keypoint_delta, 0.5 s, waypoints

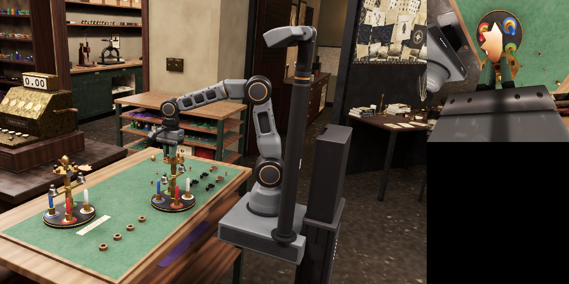R -152 493 1358, -2 100 -3, -90 0 43, 13. Base. Camera 731, 1 30 95, 100 -4 0

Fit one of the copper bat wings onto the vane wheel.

R500512500487500505512500494
